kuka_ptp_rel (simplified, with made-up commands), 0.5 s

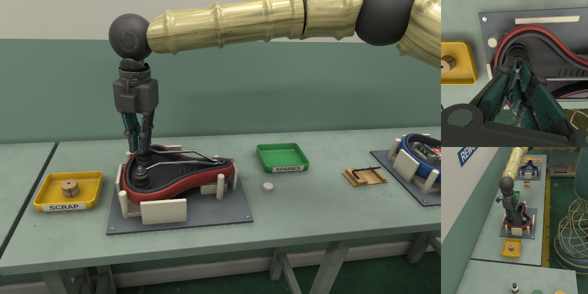R joints 101 -10 78 70 110 79 104, 690 369 123, -7 4 -100, -46 -89 0, 8. Torso joints 595. Camera 87 383 511, 78 -27 -56, -30 -95 5

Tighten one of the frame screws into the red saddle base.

PTP_REL {A1 4.32, A2 -1.25, A3 -5.87, A4 -0.08, A5 4.96, A6 -6.50, A7 48.08}
GRIP(0.0)
